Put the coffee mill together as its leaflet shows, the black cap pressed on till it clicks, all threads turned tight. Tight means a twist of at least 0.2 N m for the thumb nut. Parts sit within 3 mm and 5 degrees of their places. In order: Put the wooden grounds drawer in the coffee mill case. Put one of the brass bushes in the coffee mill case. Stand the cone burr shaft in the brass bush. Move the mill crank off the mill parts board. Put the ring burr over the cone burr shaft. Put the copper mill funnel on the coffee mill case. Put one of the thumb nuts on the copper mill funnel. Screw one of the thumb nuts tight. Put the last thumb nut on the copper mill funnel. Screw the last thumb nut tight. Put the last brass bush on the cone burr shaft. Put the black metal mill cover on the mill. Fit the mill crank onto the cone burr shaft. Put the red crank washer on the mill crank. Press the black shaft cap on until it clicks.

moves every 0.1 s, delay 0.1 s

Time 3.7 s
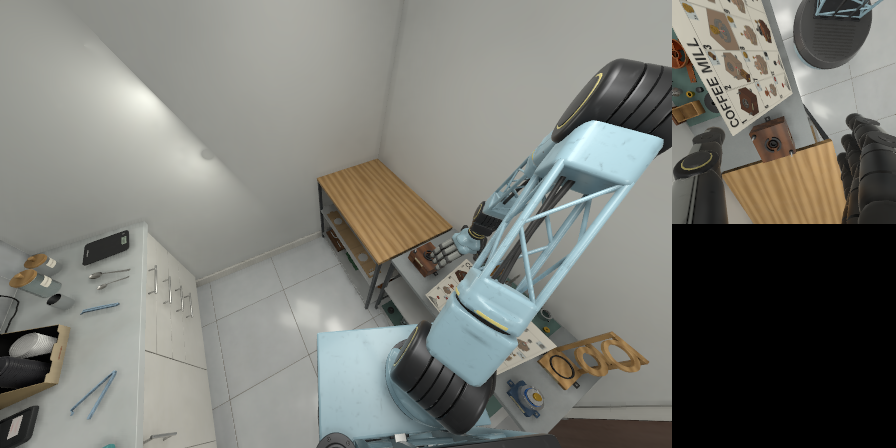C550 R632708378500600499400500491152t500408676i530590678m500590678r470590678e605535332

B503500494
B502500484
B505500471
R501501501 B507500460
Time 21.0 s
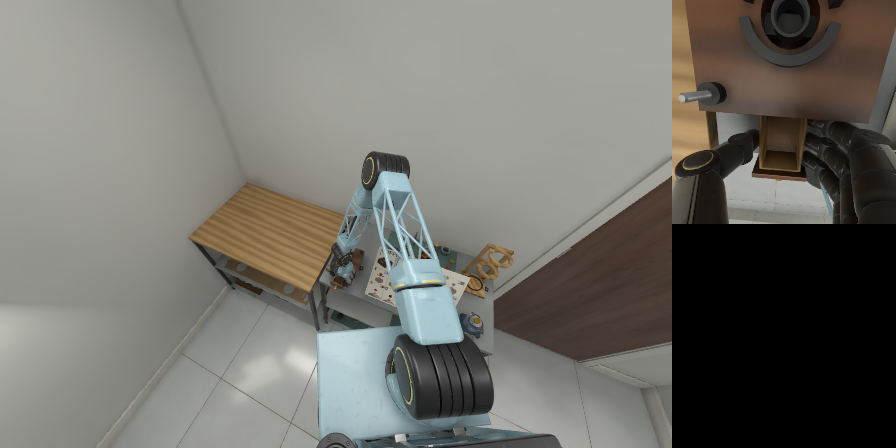C550 R508785395498600505592503462053t500458676i530536678m500535678r470535678e538603389

Rt500499500i500501500m500501500r500501500
Ri500501500m500501500r500501500
Rt500497500i500503500m500503500r500503500
Rt500493500i500508500m500508500r500508500
Rt500490500i500511500m500511500r500512500
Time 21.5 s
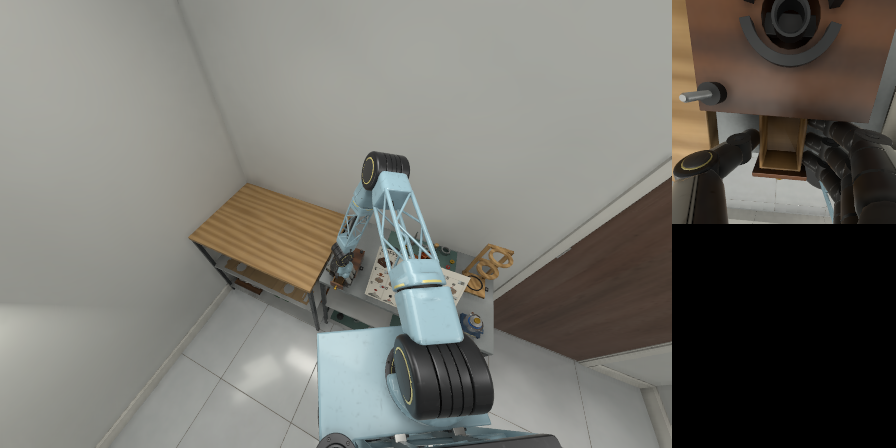C550 R508785395498600505592503462058t500456676i530538678m500538678r470537678e538603389

Rt500489500i500512500m500513500r500514500
Rt500491500i500510500m500511500r500511500
Rt500495500
Rt500498500
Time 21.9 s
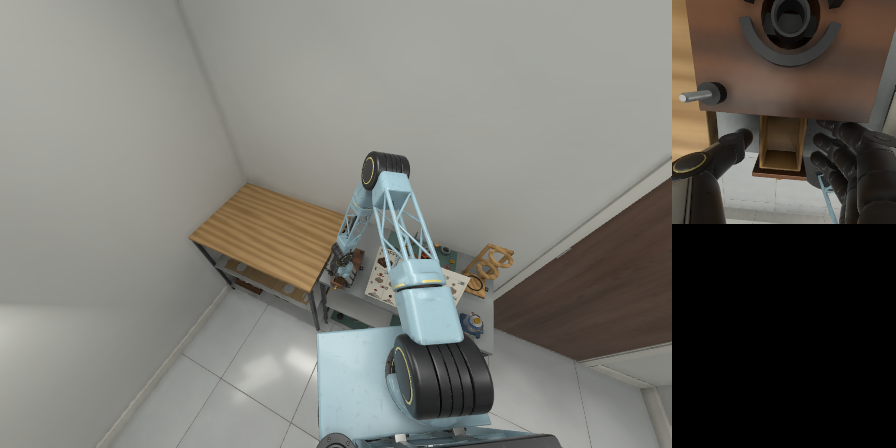C550 R508785395498600505592503462083t500445676i530551678m500551678r470551678e538603389

hold
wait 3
R499500497
R497500493
R493500483
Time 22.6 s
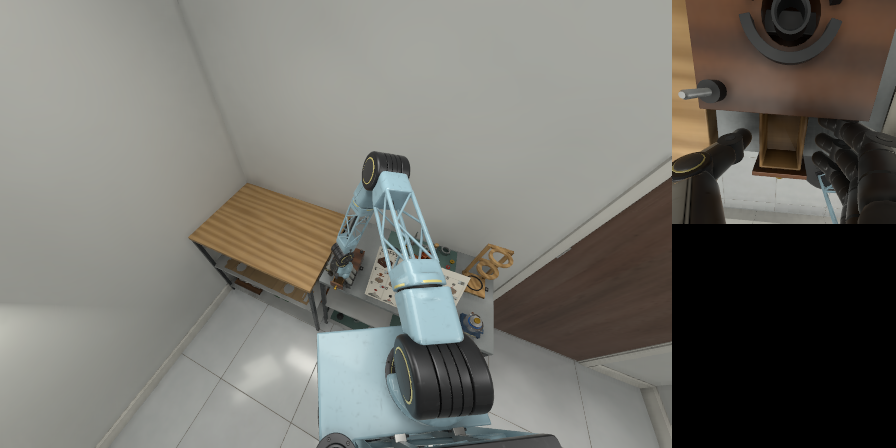C550 R508785394498600505592503462086t500444676i530553678m500553678r470553678e538603389

R489499473499500501500
R483499463
R481500457499501501500
R480500457499501502500
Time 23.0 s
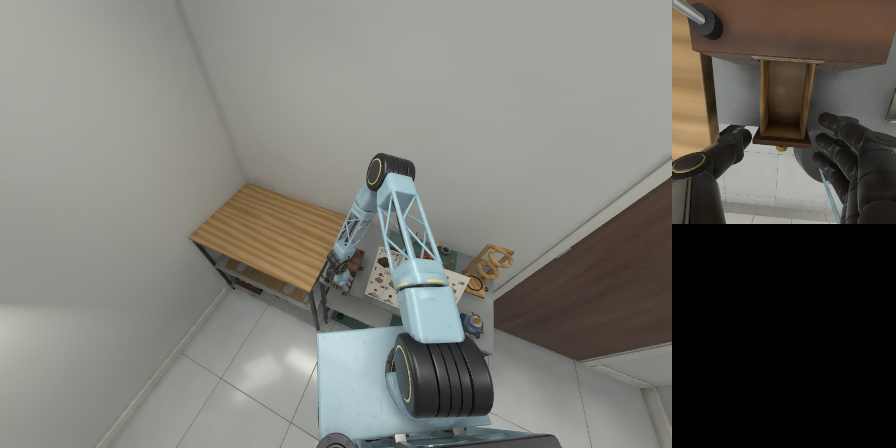C550 R502785381497600504592504462086t500444676i530553678m500553678r470553678e543606390

R480500463499501502500
R475501477
R470503492
R469504505
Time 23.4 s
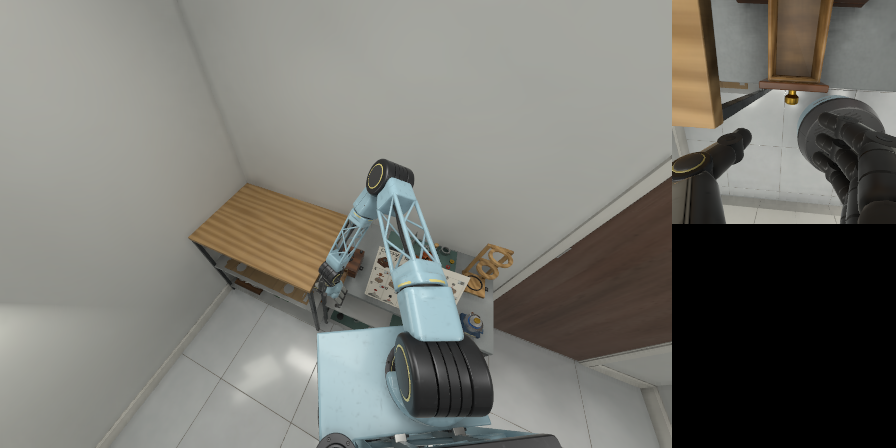C550 R492785368496600503592505461086t500444676i530553678m500553678r470553678e543613391

R475503513
R489501519
R502500524
R510498528
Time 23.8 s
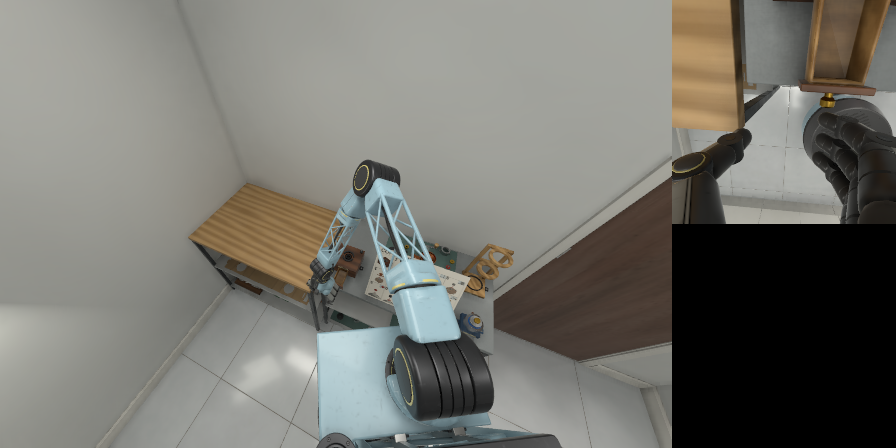C550 R484786374496600502592505461086t500444676i530553678m500553678r470553678e533612390

R513496531
R514496531
R513497530
R511497524499500500500
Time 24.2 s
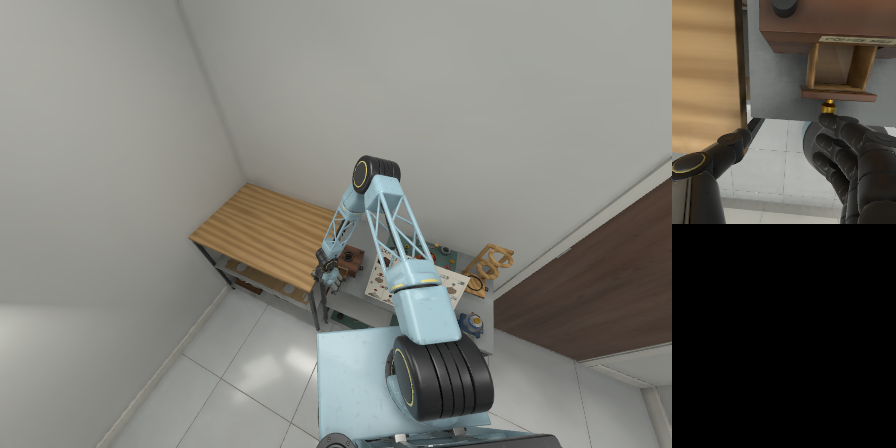C550 R489785387495600503592505461086t500444676i530553678m500553678r470553678e532607389

R508498518
R506499513
R505500509
R503500505
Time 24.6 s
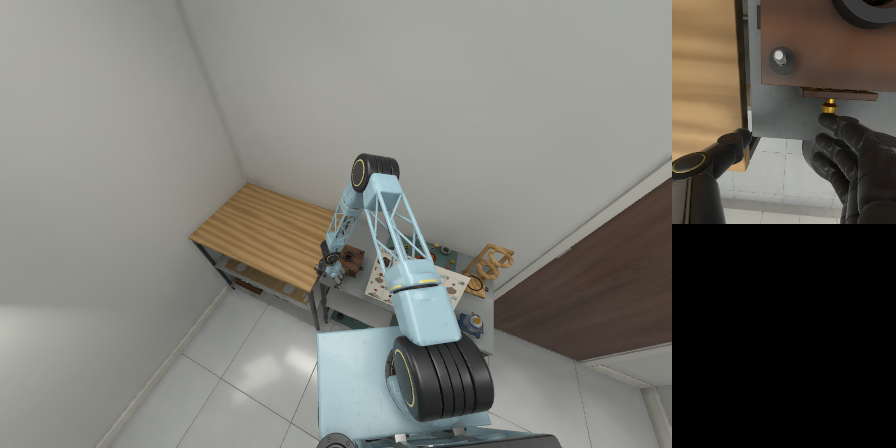C550 R493784394495600502592505461086t500444676i530553678m500553678r470553678e531605388

R501500501
R499500497
R498500494
R498500494e494498499
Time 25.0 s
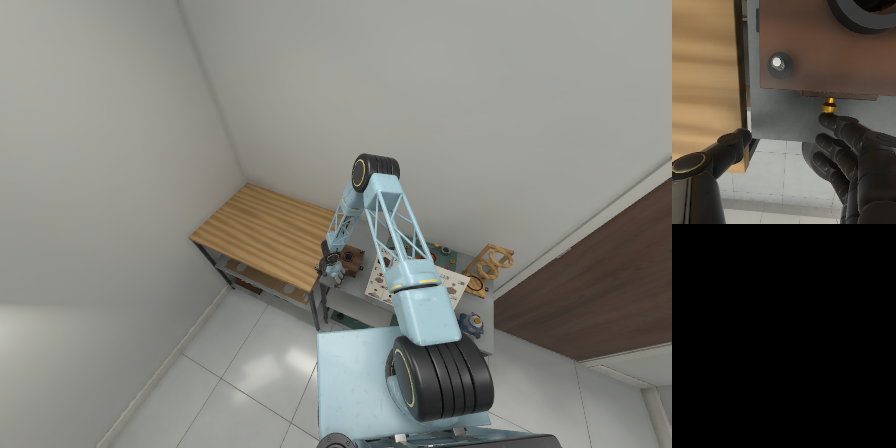C550 R493784394495600502592505460086t500444676i530553678m500553678r470553678e531605388

Re494499499
hold
hold
R499498500
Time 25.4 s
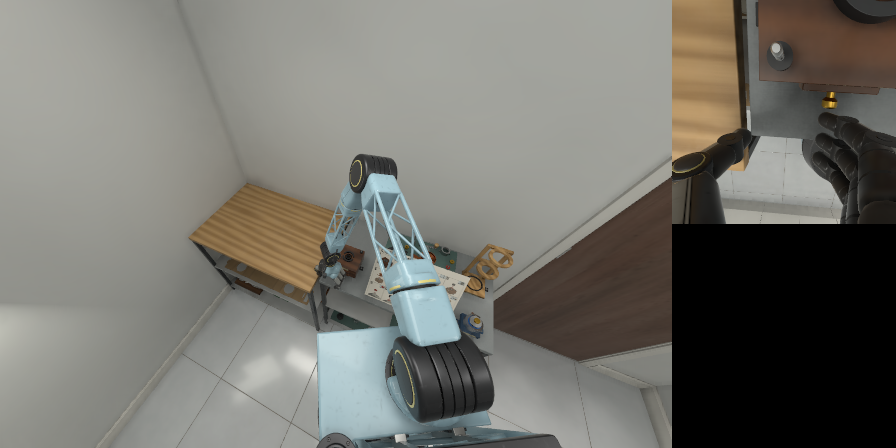C550 R492785393495600502592505460086t500444676i530553678m500553678r470553678e529605388

R499495499
R499491499
R500487500
R501486500
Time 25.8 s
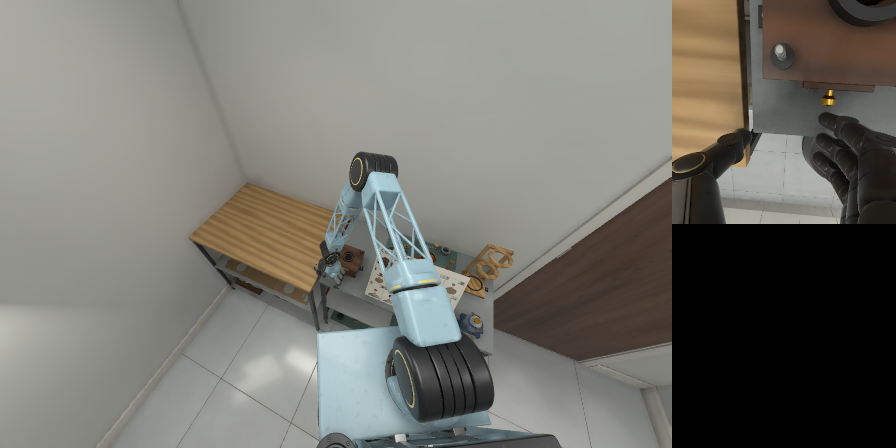C550 R492782393495600502592505460086t500444676i530553678m500553678r470553678e529603388

R501487500
R500491500
R500496500
R500499500
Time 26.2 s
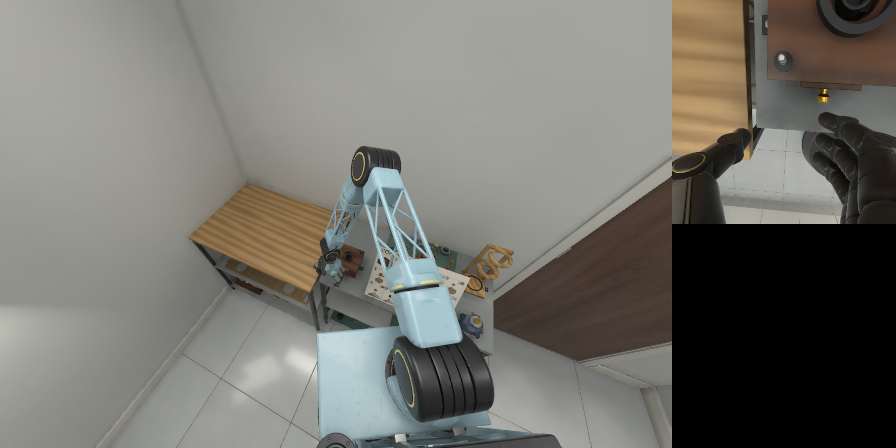C550 R492777393495600502592505460086t500444676i530553678m500553678r470553678e530598387

hold
hold
R501500500t500498501i500504501m500502501r500504500
Rt500490503i500517500m500511502r500517500
Rt500480503i500542496m500521502r500543496
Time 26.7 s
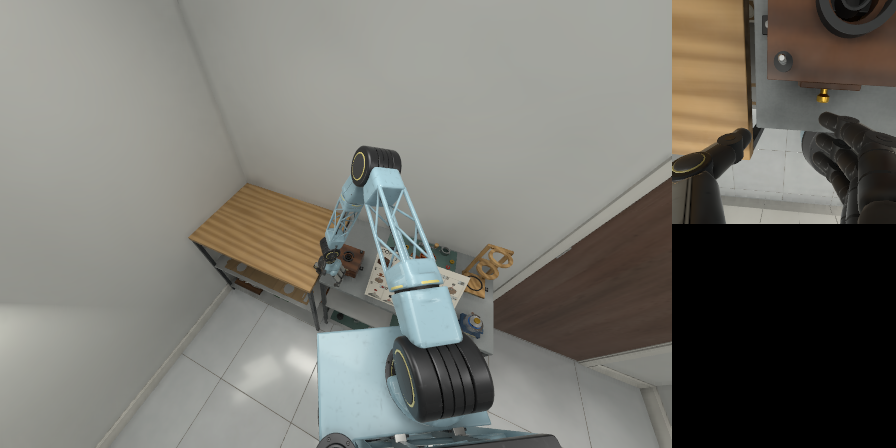C550 R492777393495600502592505461089t500443676i530555679m500555679r470555678e530597387

Rt500471501i500554487m500531500r500551490
R499500500t500472498i500547483m500522499r500551479
Rt500483497m500516497r500530483
Rt500491497i500513491r500518488
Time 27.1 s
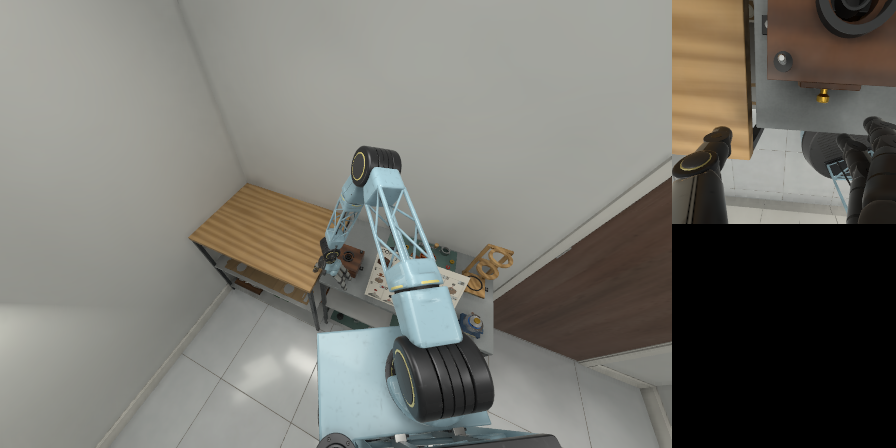C550 R492777393495600502592505460149t500413678i530612666m500585680r470613666e530597387

Rt500496498i500509493m500504499
hold
R500498499t500502499m500496500
R500495499500499500500t500506500m500492500
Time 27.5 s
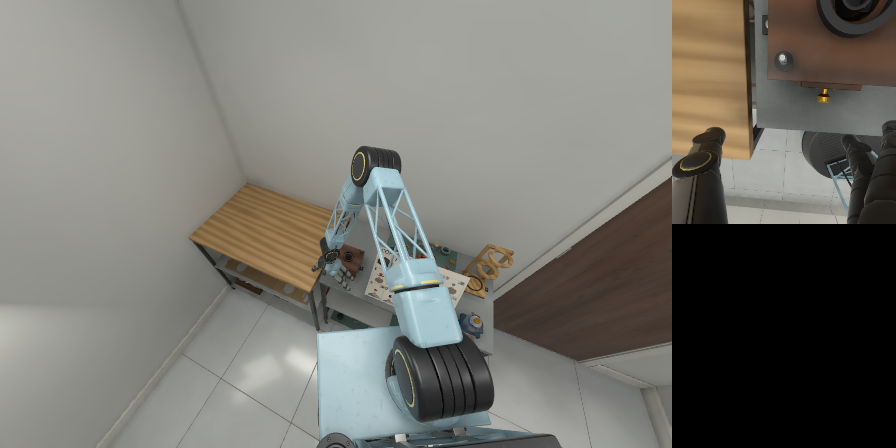C550 R492777393495600502592505460152t500408676i530624658m500590678r470625657e530598387

R502486501500497500500t500510500i500501499m500490500
R504475503500494500500t500510500m500490500
R509467508500491500500t500510500m500490500
R517464516500490499500t500508500m500489500
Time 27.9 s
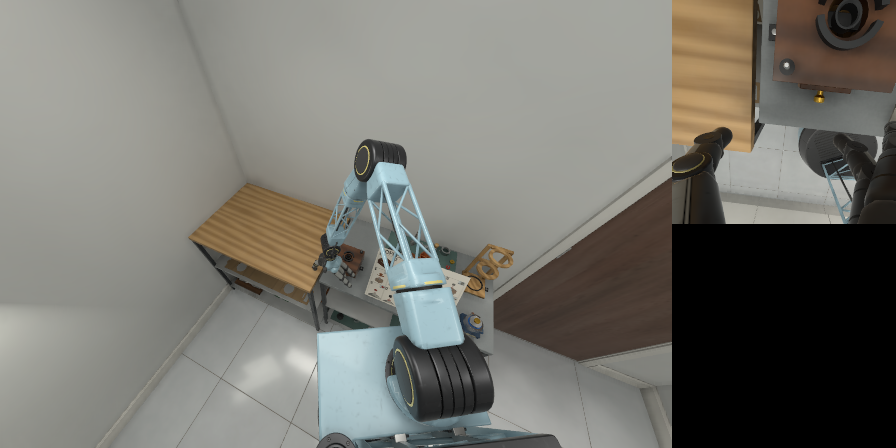C550 R493770394495600502594505466135t500419676i530625657m500577679r470624657e532592386

R526469524499488499500t500507500m500489500
R532480530499485499500t500506500m500489500
R536490535499484499500t500507499m500489499
R537497537499485500500t500507499m500489499
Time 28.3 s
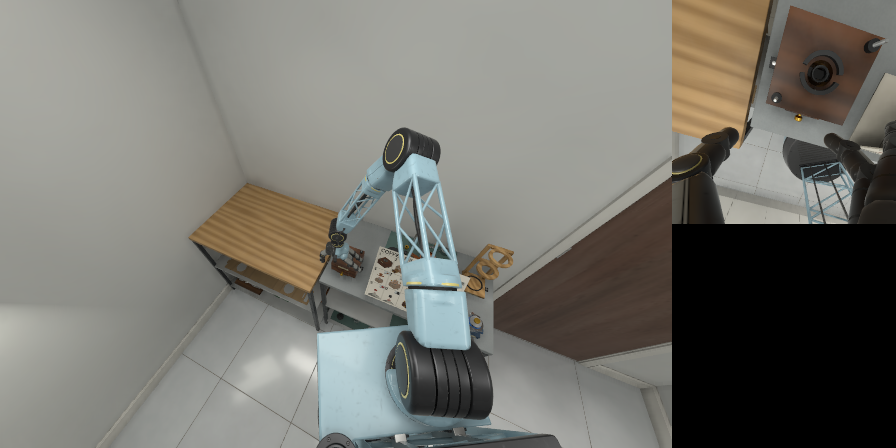C550 R504758405497600501599503486113t500427677i530625657m500564678r470624657e552585385

R538500538499487500500t500508499m500489500
R541501538500488500500t500508500m500489501
R541500536500489499500t500509500m500489497
R542500533501489499500t500509500m500488491
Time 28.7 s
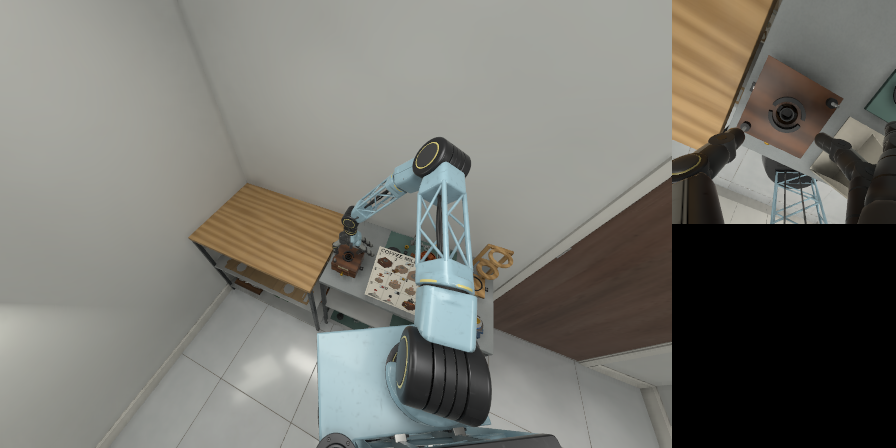C550 R521758422498600500600502505092t500436676i530625657m500551678r470624657e575592385

R544500530501488500500t500510500m500488486
R548500525500488500500t500510500m500490486
R551500519500488499500t500509500m500491491
R552500512501487499500t500510495m500496495e532504488
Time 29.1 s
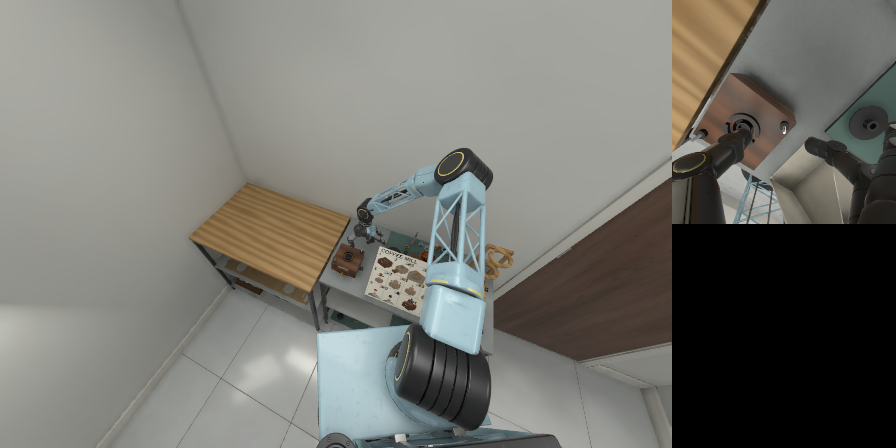C550 R540758433499600499597501523065t500446676i530625657m500535663r470624657e592599382

R552500506501486499500t500511490m500497499
R553500499501486499500t500511485m500496499
R553500494501486499500t500510486
R553500490501487499500t500510491m500497500
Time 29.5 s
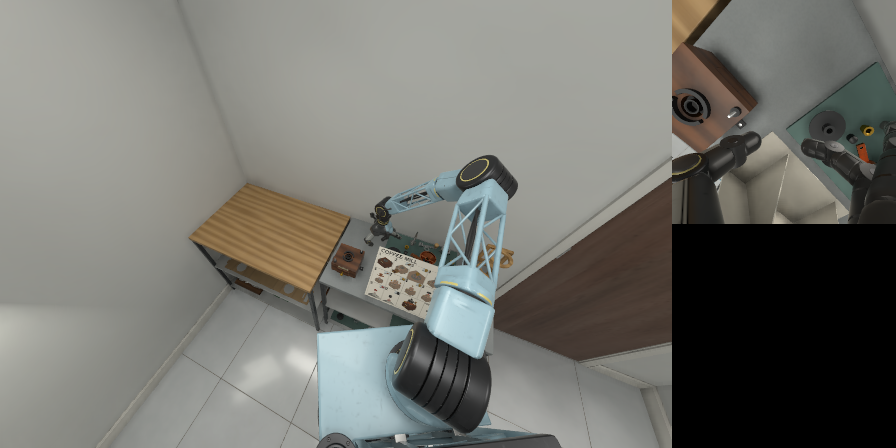C550 R563758436500600500590500543046t500461665i530625657m500530660r470624657e607601376

R552500487501488500500t500506497m500499500
R552500485500488500500t500497505i500498502m500496499r500498501
R552500485500488499500t500495502i500500501m500499500r500500499
R552500485501489499500t500499499r500501499e528496477
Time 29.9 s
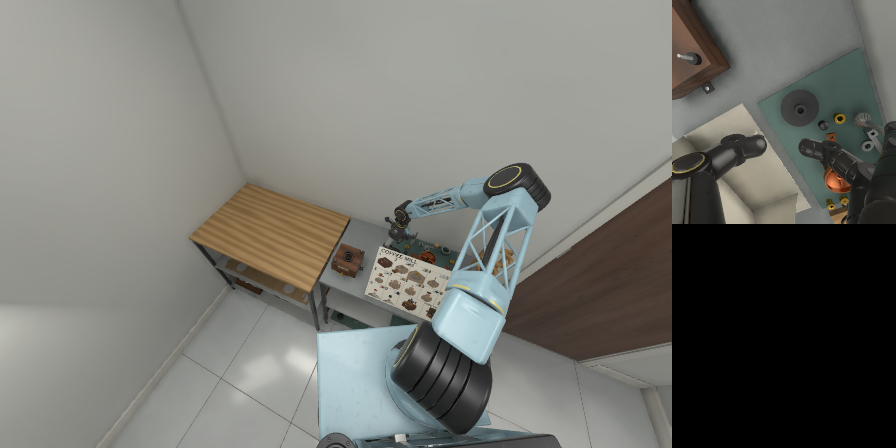C550 R586758430500600501580499560038t500465660i530624657m500527660r470623658e622600366

R551500485501489499500t500503497m500501501
R552500484500488499500m500501500
R552500484500488499500i500501499m500501500
R553500485500489500500
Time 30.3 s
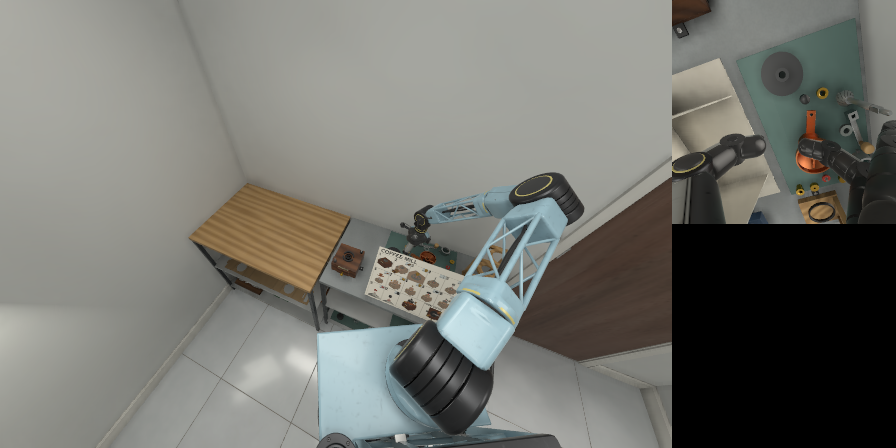C550 R609758424502600502568497573038t500466658i530623658m500527660r470625656e635600356

R552500485500489500500t500503500i500502498
R551500485501488499500
R551499485501488499500
R551499484501487499500
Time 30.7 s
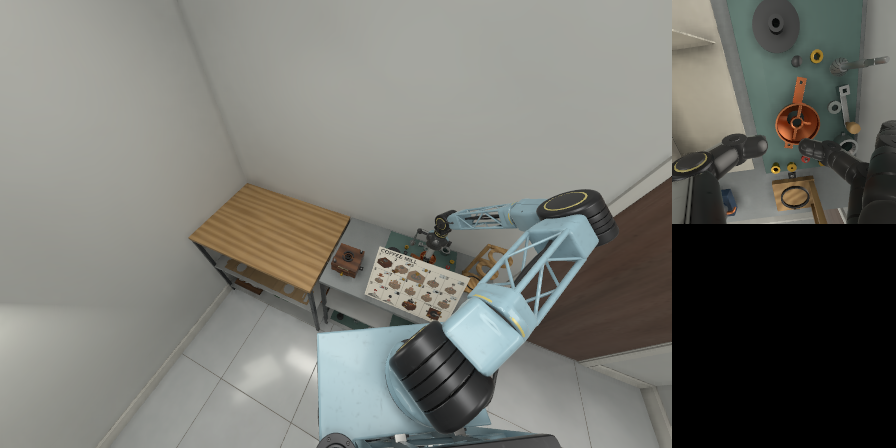C550 R631758418502600504554496584036t500469658i530623659m500528660r470625657e647602342

R550500479501488499500
R546500472500493499500
R539502465500498500500
R532508462
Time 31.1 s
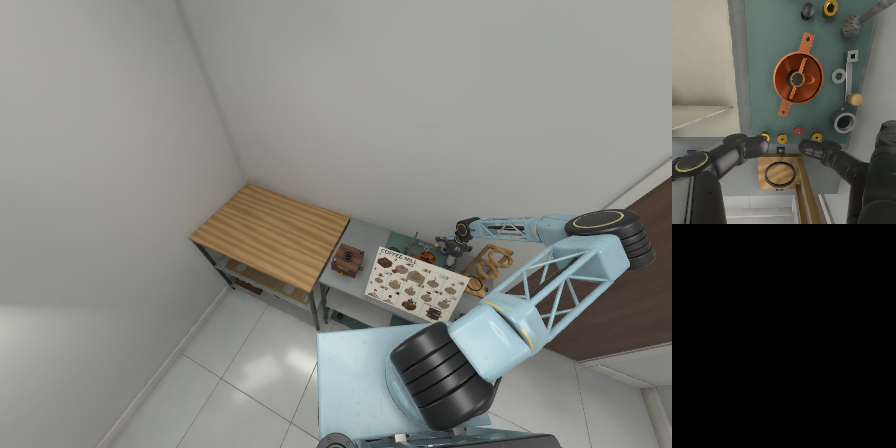C550 R651758408502600504542495591035t500469658i530623659m500528660r470625657e657604328

R525517464e511504479
R516531475
R508539487
R504536494
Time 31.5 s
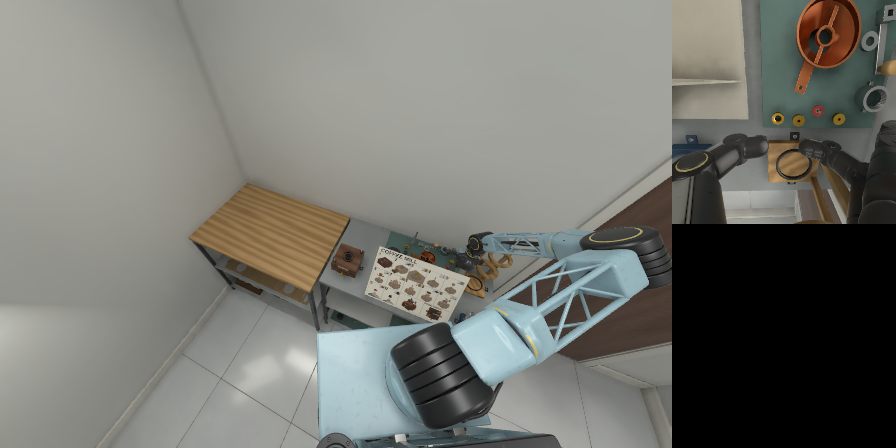C550 R661768395501600505542495591035t500469658i530623659m500528660r470625657e663606319

R502525498
R500514499
R499506500
R499501501
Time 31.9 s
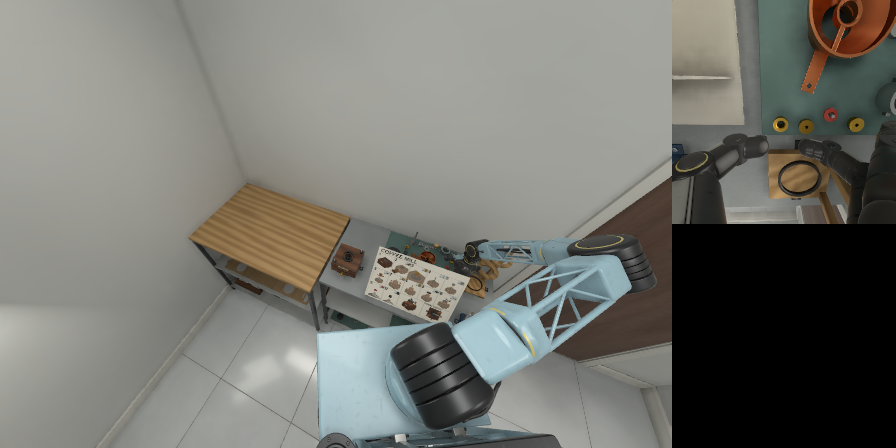C550 R662777394502600504542495591035t500469658i530623659m500528660r470625657e664616320

R499500501
hold
hold
hold
R499502500
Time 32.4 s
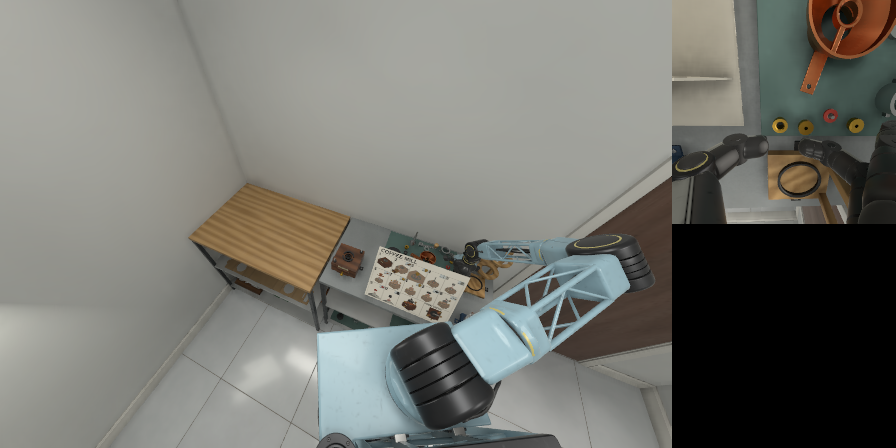C550 R662778394502600504542495591035t500469658i530623659m500528660r470625657e663616321

R498505500
R497512500
R497518500
R498520500
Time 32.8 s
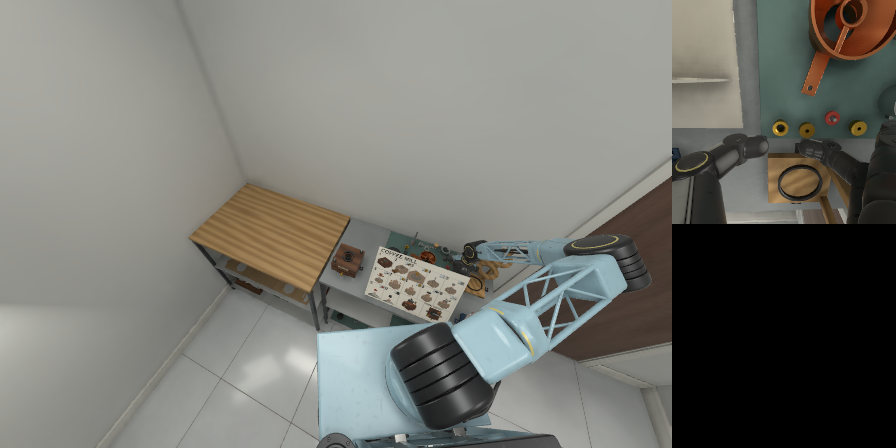C550 R661780394502600504542495591035t500469658i530623659m500528660r470625657e663618322

R499518500
R499513499
R501506499
hold
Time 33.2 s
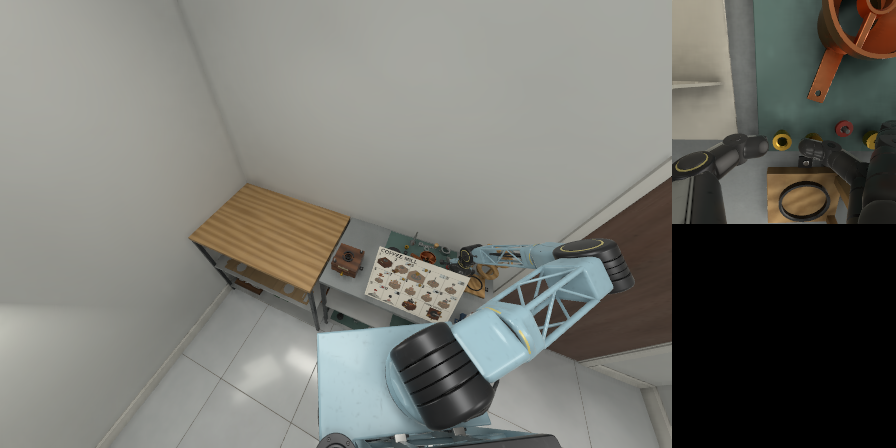C550 R660788394502600504542496591035t500469658i530623659m500528660r470625657e662624323

R499500500
R499500501
hold
Rt500501500i500502498m500498500
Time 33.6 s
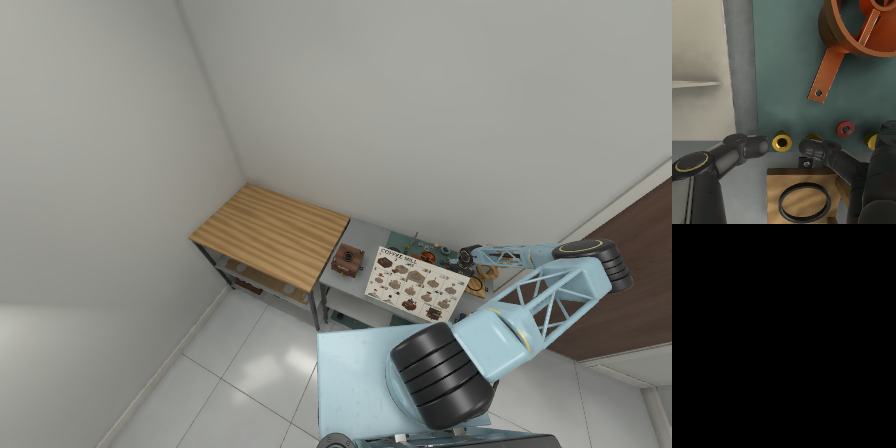C550 R660788394502600504542495591035t500469658i530623659m500528660r470625657e662625324

Rt500505500m500495500
Rt500508499m500492500
Rt500511499m500490500
Rt500500499m500499499r500499501
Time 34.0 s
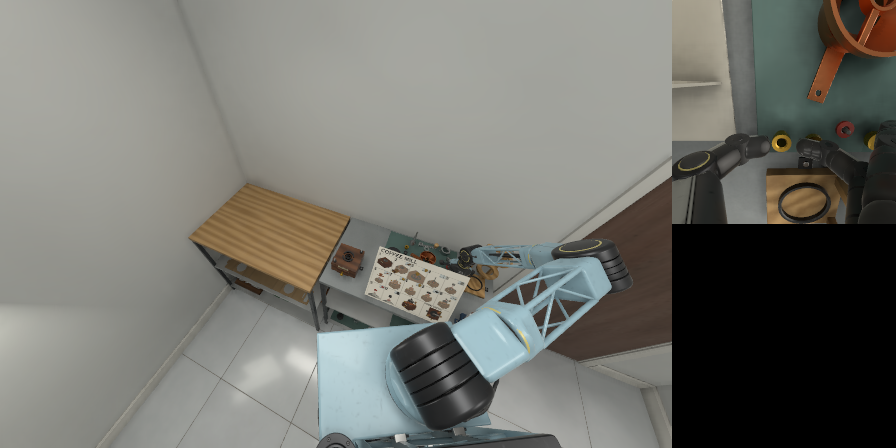C550 R660788394502600504542495591028t500473658i530622659m500524660r470625657e662625324

Rt500501499i500499500m500497498r500495505
Rt500501499i500496504m500496498r500493506
Ri500494505r500493506
Rt500501500i500506494m500500501r500503497
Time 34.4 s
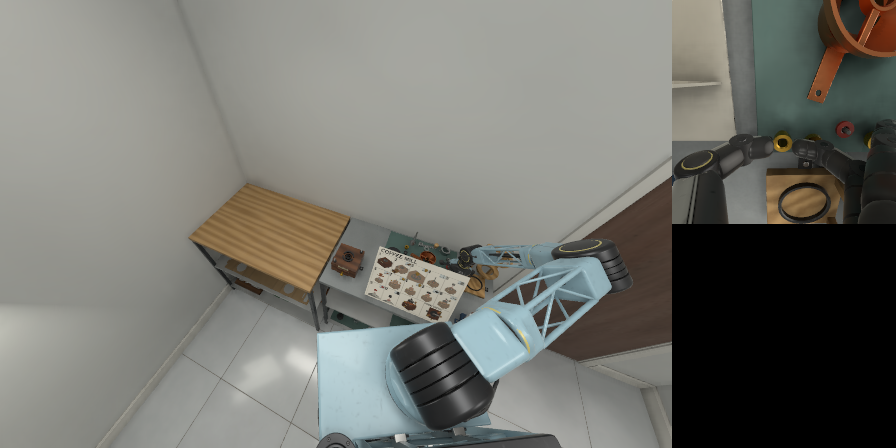C550 R660788394502600504542495591019t500476657i530618663m500518659r470621660e662625324

Rm500500501
Rt500502499i500504497m500497499r500501499
Rt500503499i500492506m500496499r500492506
Ri500492506r500492506
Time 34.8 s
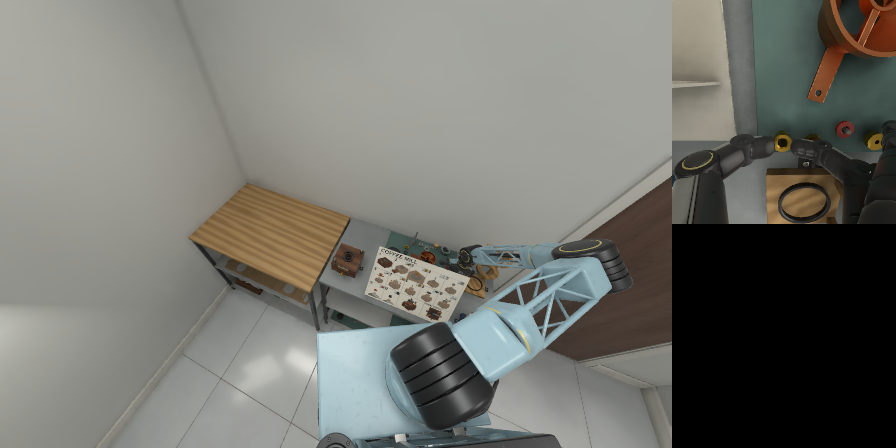C550 R660788394502600504542495591017t500477658i530623658m500518659r470623658e662625324

Rt500504499i500492506r500492506
Ri500492505m500496498r500492505
Ri500492505m500495498r500492505
Ri500492505r500492505
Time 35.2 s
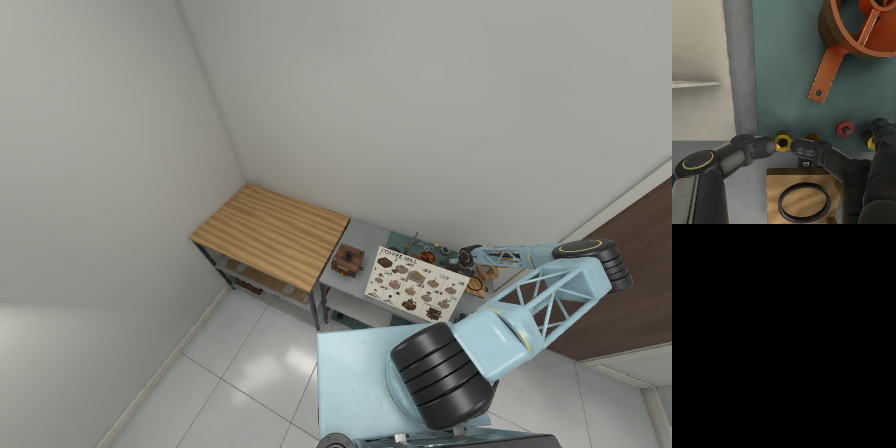C550 R660788394502600504542495591017t500477658i530613666m500518660r470613666e662625324

Ri500493504r500494504
Ri500494504r500494504
R500500500i500495503r500494503
R500497500
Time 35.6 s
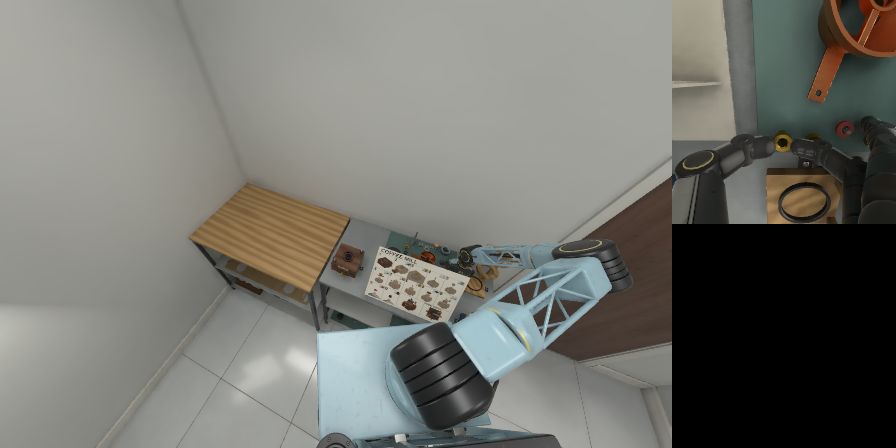C550 R660788394502600504542495591017t500477658i530604672m500518660r470604672e662625324

R500492500
R500480500
R500467500
R500455500
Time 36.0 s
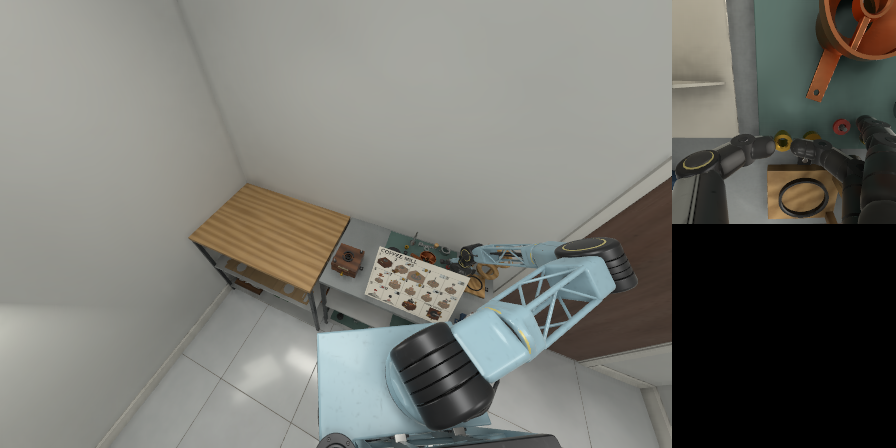C550 R660784394502600504542495591017t500478658i530601673m500518660r470599674e663621323

R498451503
R491454514
R483464526499499500500
R474479537
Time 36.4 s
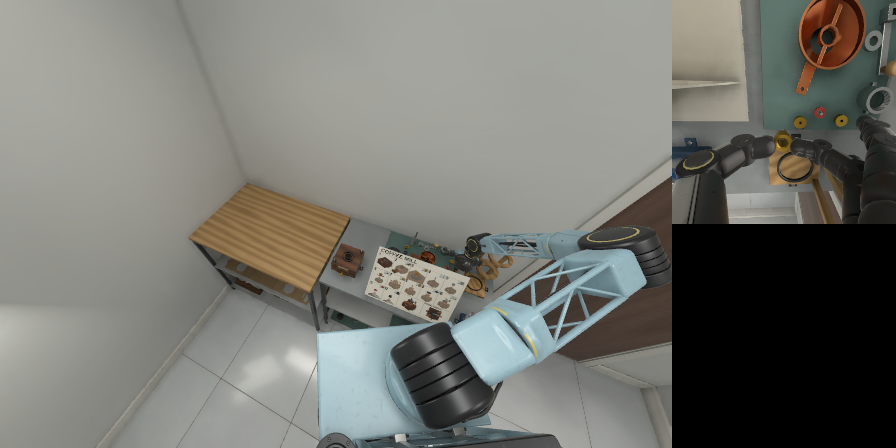C550 R659765397502600505542494591017t500478658i530601673m500518660r470600674e662606320

R469492541
R462498537
R457500531e479500534
R452500525e477497534
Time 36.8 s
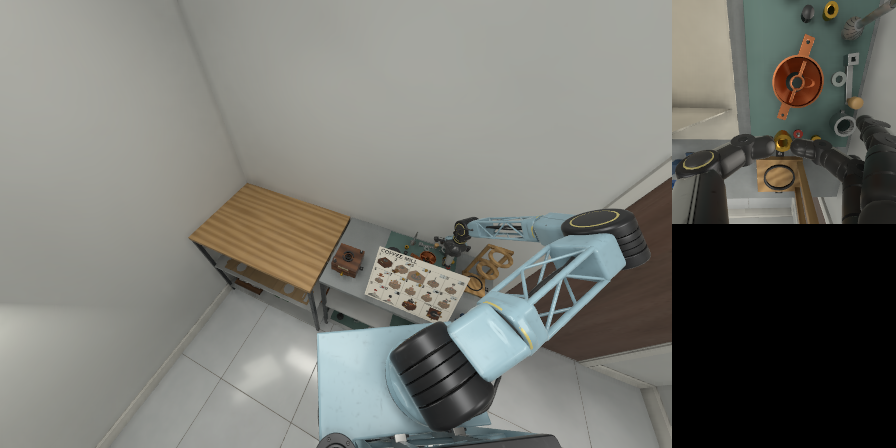C550 R646759412502600504541496591017t500478658i530601673m500518660r470600674e656605331

R449499521
R448500519
R448500519501499500500
R448500520
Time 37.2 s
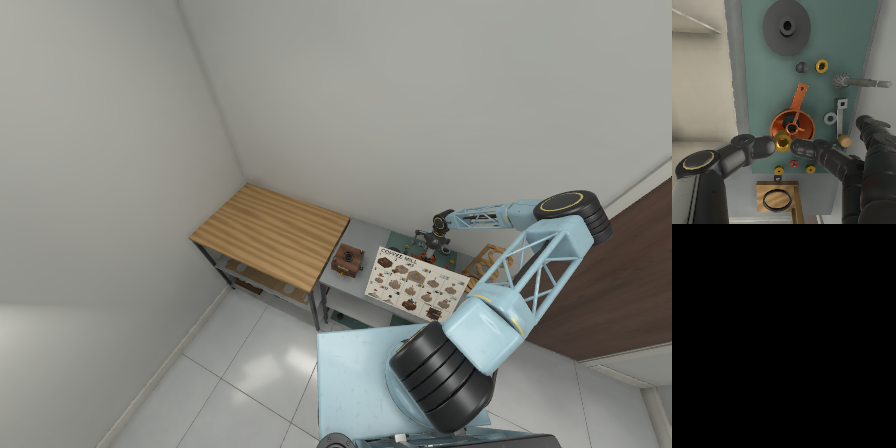C550 R625759422502600504541495591017t500478658i530601673m500518660r470600674e646604345

R449499520
R449499519
R449499519
R448500519
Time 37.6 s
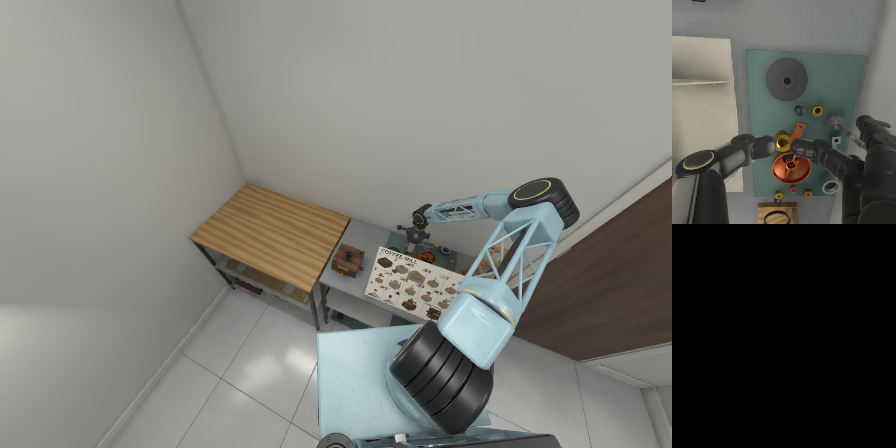C550 R602759430502600505541495591017t500478658i530601673m500518660r470600674e635604357

R448500519
R448500519
R448499517500499500500
R447499512
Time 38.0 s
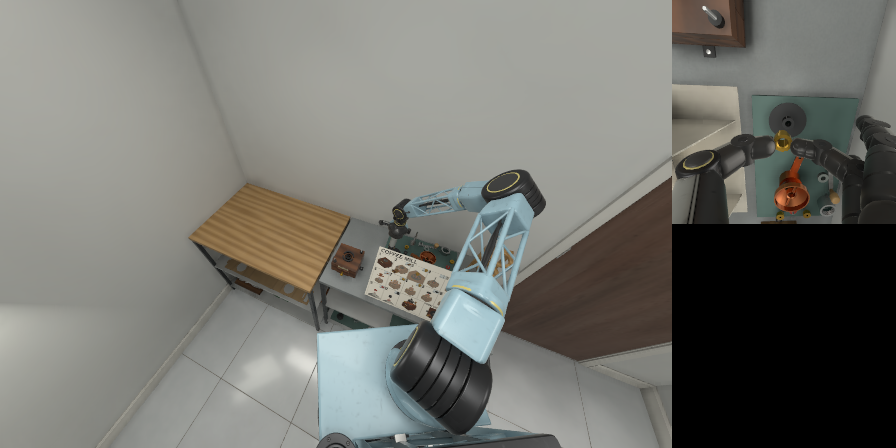C550 R580760438502600505541495591017t500478658i530601673m500518660r470600674e622606368

R446499506
R446500499
R447500492e468495516
R449500484e469492514
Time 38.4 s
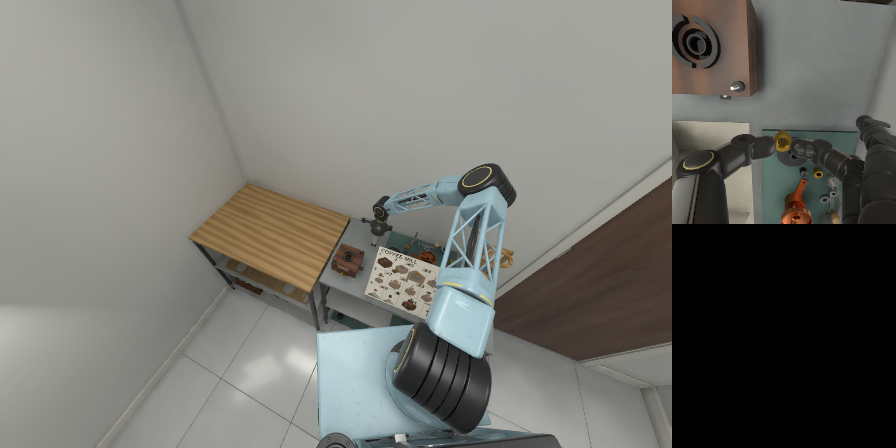C550 R557759441502600504540495591017t500478658i530601673m500518660r470600674e609607376

R450499478e470491512
R452499475
R454500475
R459503476
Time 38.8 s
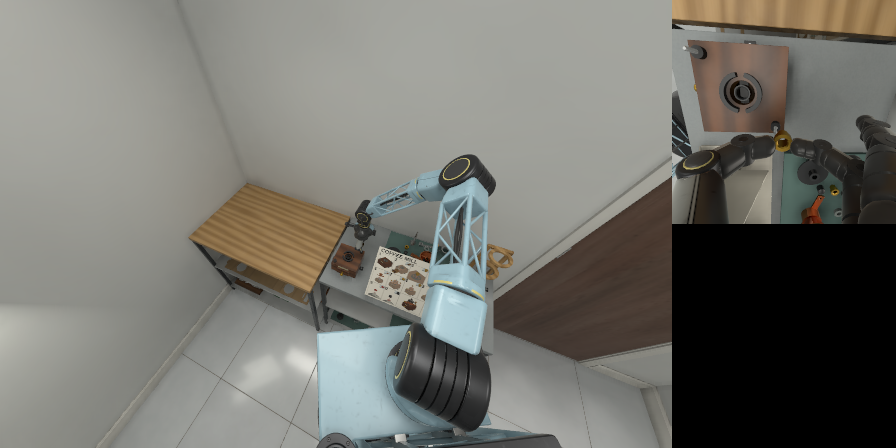C550 R535759432502600505540495591017t500478658i530601673m500518660r470600674e595603382

R464507479
R475514486499499501500
R486520493
R495518497
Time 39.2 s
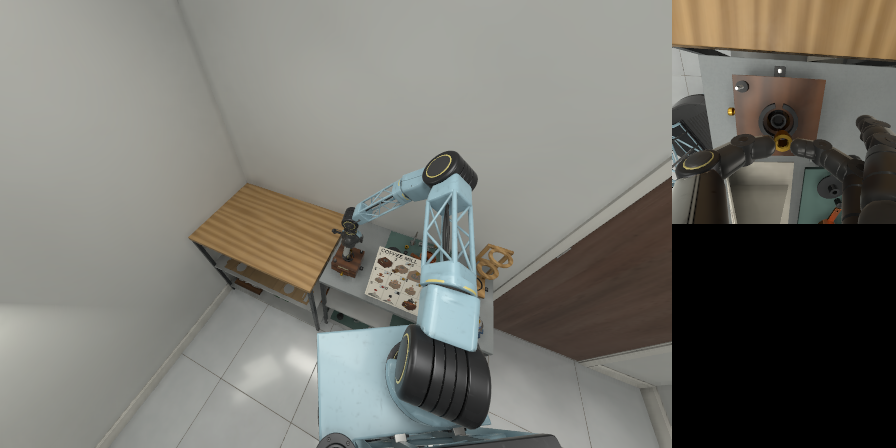C550 R520762424502600504539495592017t500478658i530601673m500518660r470600674e585604385

R499510499
R500503500
hold
hold
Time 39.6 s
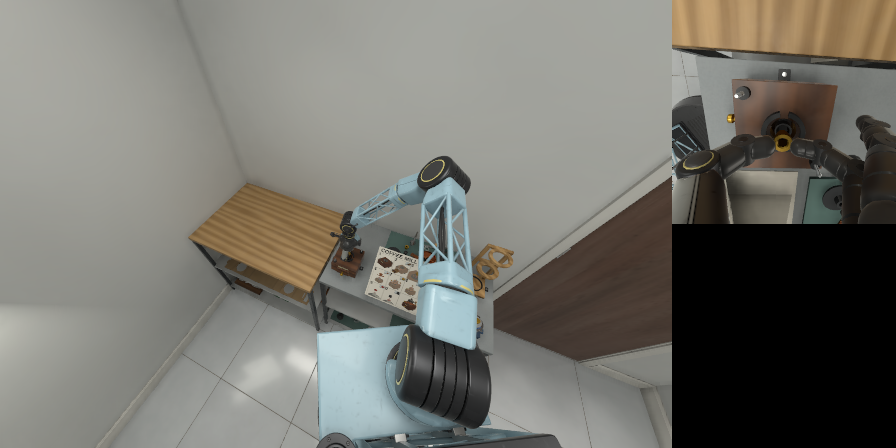C550 R519768423501600504539496592017t500478658i530601673m500518660r470600674e583609386

hold
hold
R501500500
R501500500
hold
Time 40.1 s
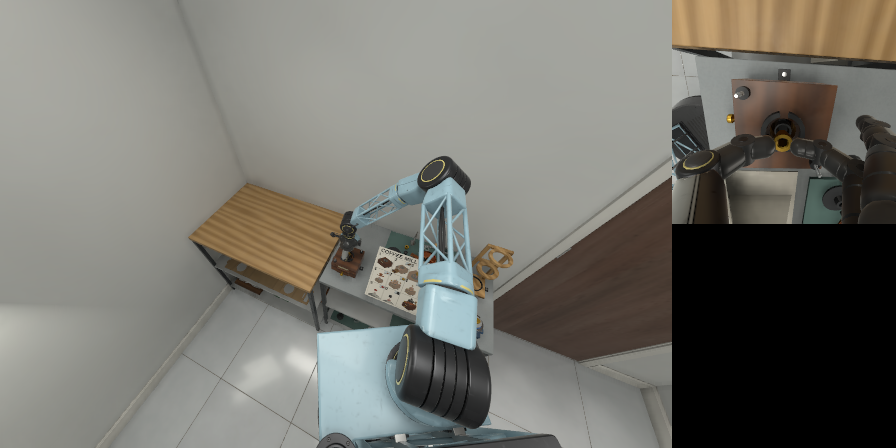C550 R519768423501600504539496592017t500478658i530601673m500518660r470600674e583609386

hold
R500501500
R500503500
R501506500
R501508501501501500500
R501509501
